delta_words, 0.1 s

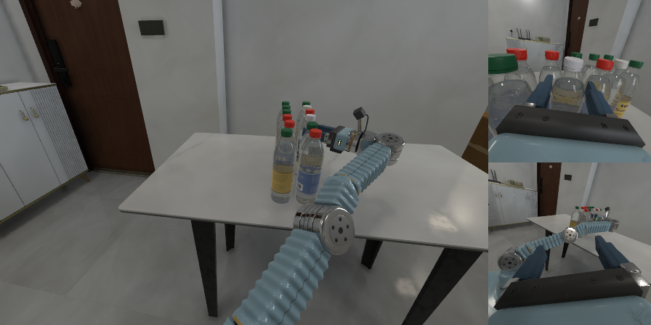R 301 203 31, -42 7 91, 83 -38 41, 94. L 221 242 695, -79 -4 61, 61 6 79, 63. Camera 422, 0 46 89, 100 0 0

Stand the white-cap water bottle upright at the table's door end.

R right 0 tipaway 0 L right 1 down 8 tipnear 1 ccw 1 open 1
